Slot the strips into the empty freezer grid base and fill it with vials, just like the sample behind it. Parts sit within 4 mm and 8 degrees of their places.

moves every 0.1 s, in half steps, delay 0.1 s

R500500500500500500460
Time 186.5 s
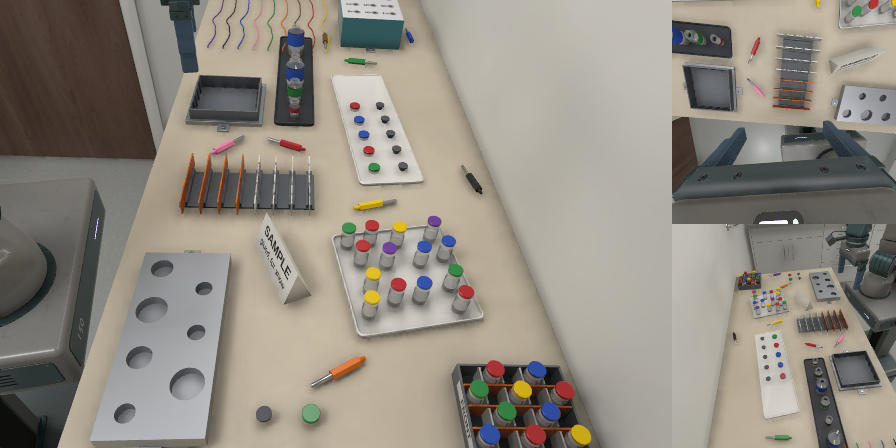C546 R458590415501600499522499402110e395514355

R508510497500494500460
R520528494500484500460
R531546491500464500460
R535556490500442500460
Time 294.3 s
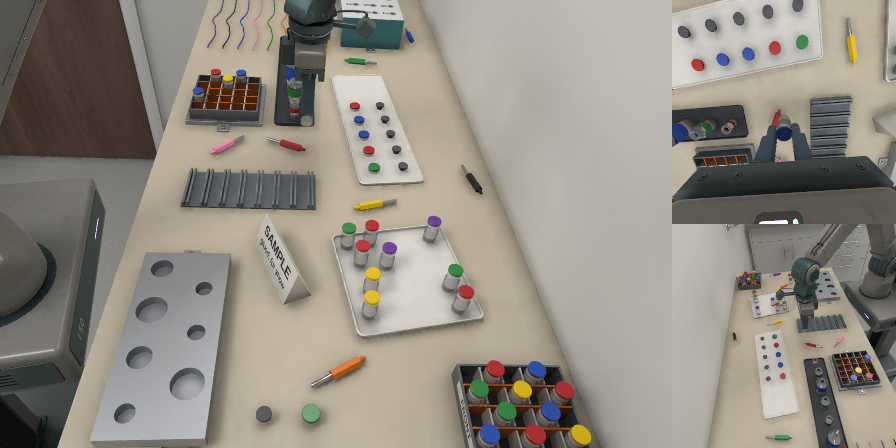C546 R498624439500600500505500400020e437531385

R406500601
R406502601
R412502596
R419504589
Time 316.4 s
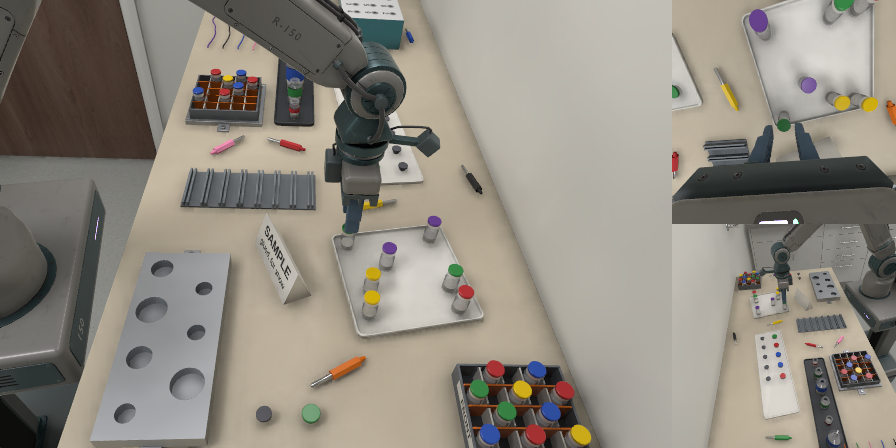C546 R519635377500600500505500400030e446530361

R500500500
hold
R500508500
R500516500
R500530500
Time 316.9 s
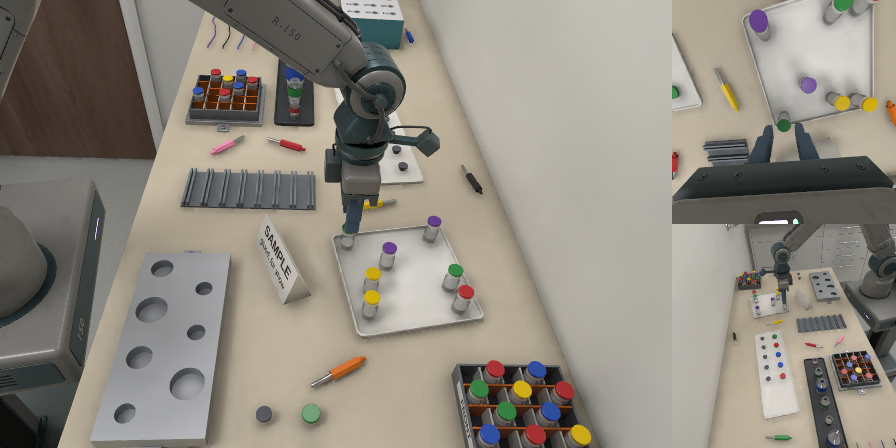C546 R519635377500600500505500400030e446530361

R500536500
R500528500
hold
hold
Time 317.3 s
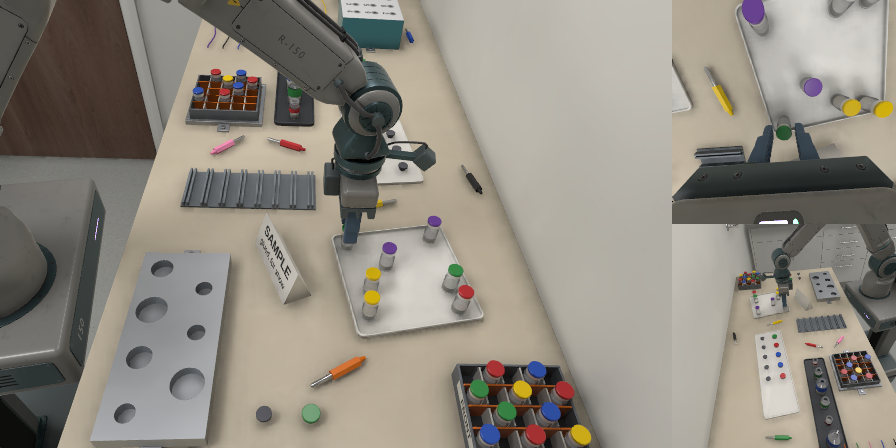C546 R519642378500600500505500400030e448532362

hold
R500500500500500500487
hold
hold
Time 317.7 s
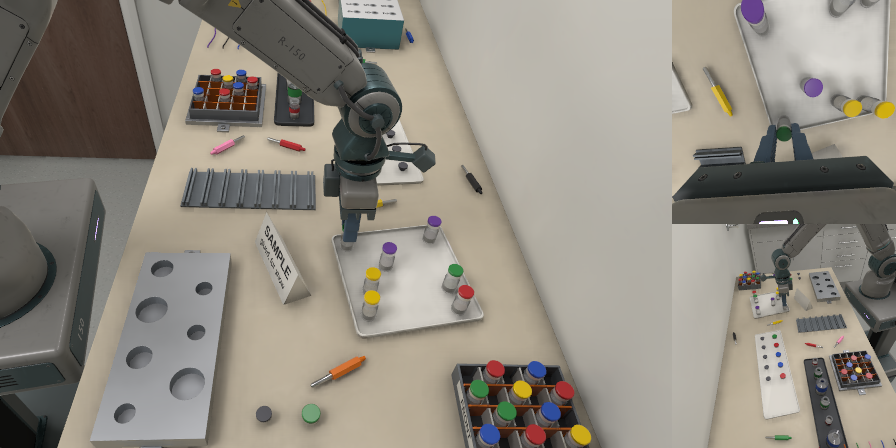C546 R519642377500600500505500400020e448532362

hold
R500486500500500500496
R500464500
R499440501
R494424506
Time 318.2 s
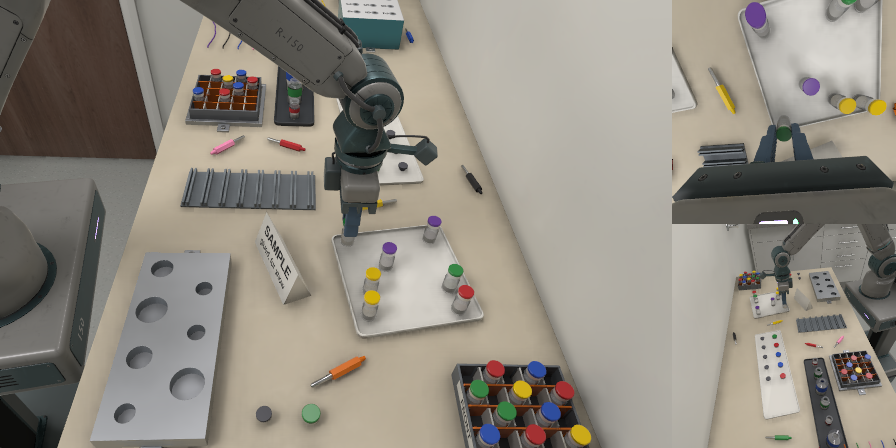C546 R519637377500600499505499400020e447531362

R480428526
R457448558
R434474590
R423490607
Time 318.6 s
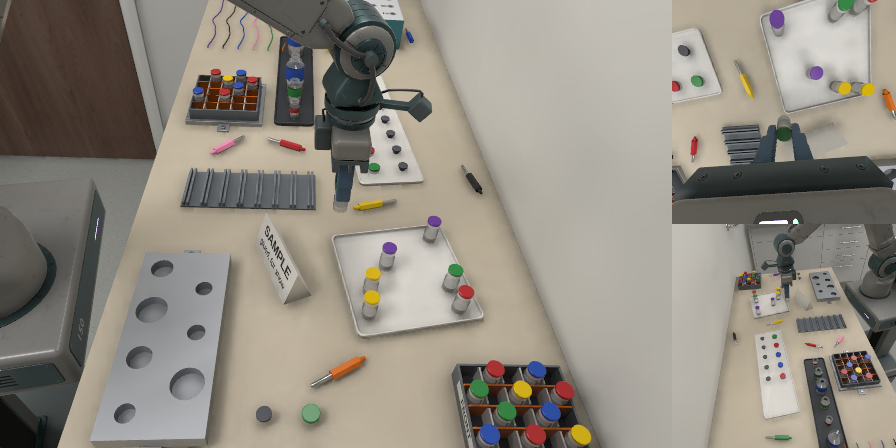C546 R513625385500600500505499400020e439526362

R418498613
R418502613
R416502614
R416500614
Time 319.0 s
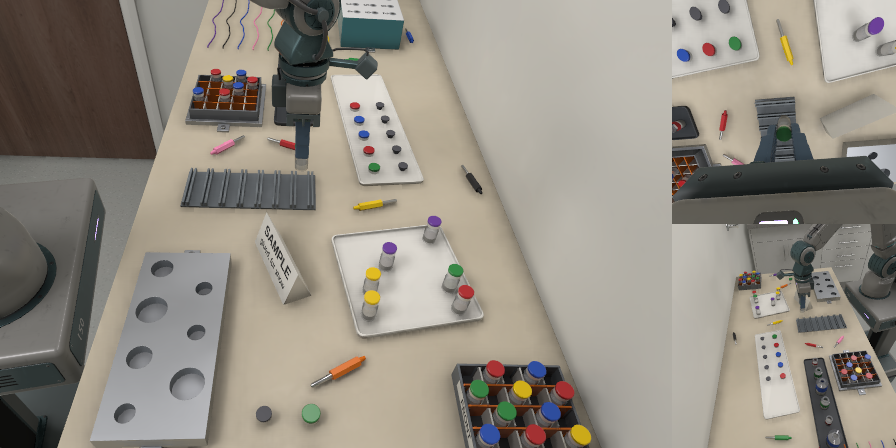C546 R497624408500600499505499400020e431523369

R418500613
R418502613
R418502613
R416500614
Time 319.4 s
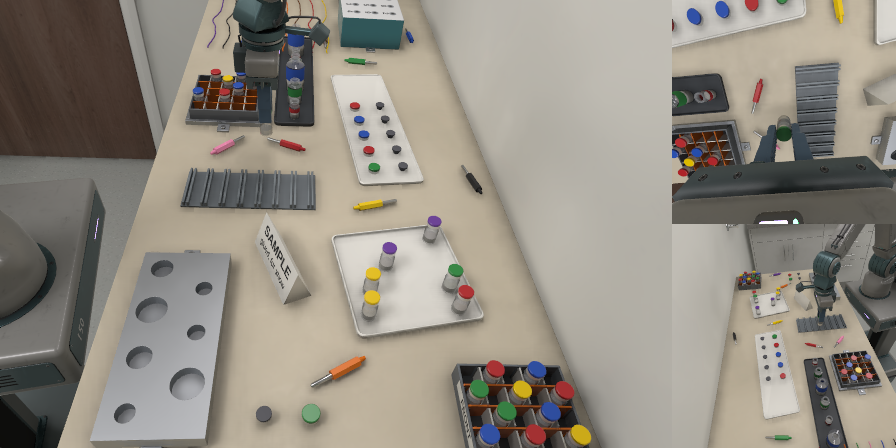C546 R481625431500600499505499400020e426523376

R416500614e496512541
R416500614e499516547
R418502613e498520554
R416500614501498501500e492522562
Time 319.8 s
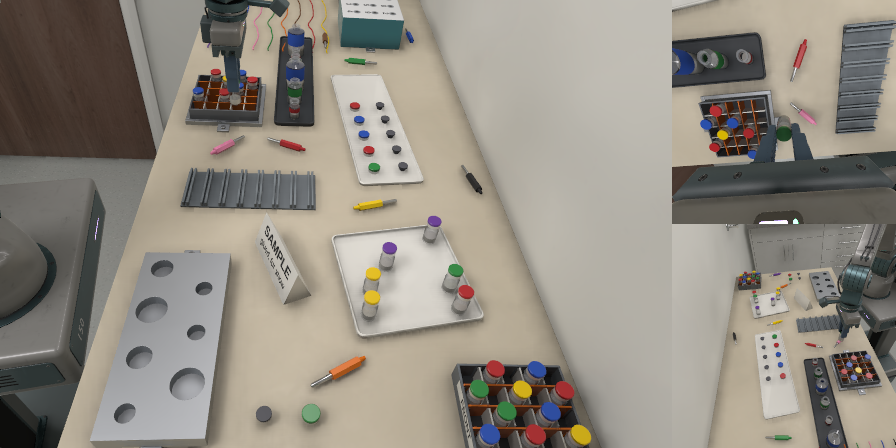C546 R464625454500600499504499400020e425525384

R421502610
R427504600
R440512581
R455522560
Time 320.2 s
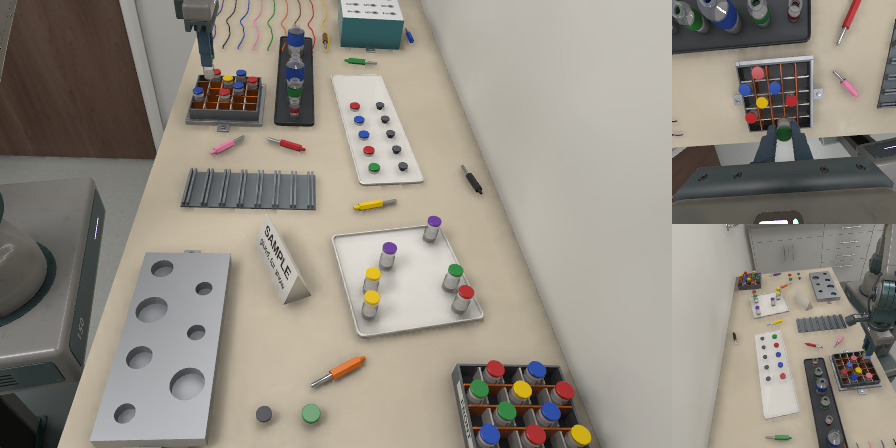C546 R448625475500600500505500400020e423530397

R474532538
R489538517
R499532504
R501518499
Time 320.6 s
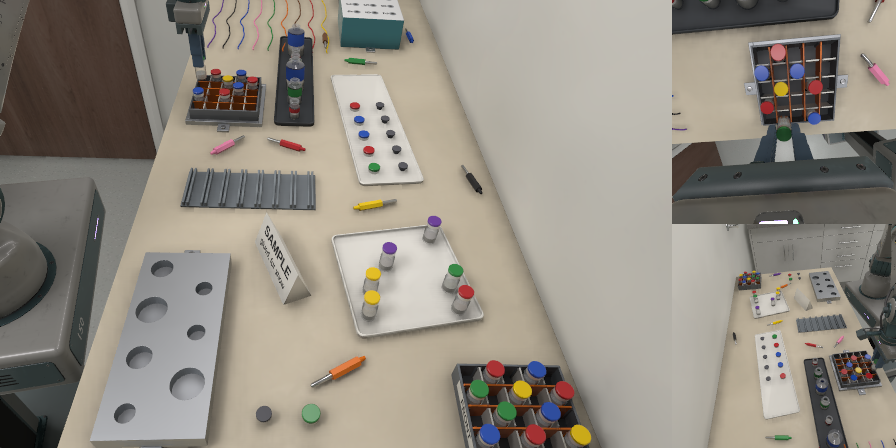C546 R443632482500600500505500400020e422535405

hold
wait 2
R499502499
R500506500
R500516500
